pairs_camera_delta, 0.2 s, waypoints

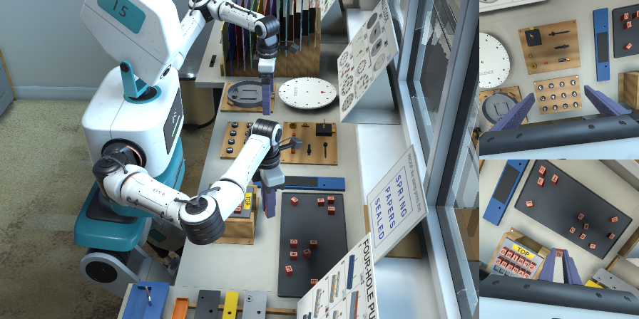R 79 136 1536, 6 78 62, 30 58 -76, 17. L 94 -197 1863, 5 78 62, -12 62 -77, 128. Base. Camera 1958, -5 -78 -62

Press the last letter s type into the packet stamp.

R: position x=-100 y=-21 z=+34 rotation rx=-1.8 ry=-30.7 rz=-23.5 grip=-17 | L: position x=+0 y=+0 z=+1 rotation rx=+0.0 ry=+0.0 rz=+0.0 | base forward=-1 left=+0 turn_left=+0.0
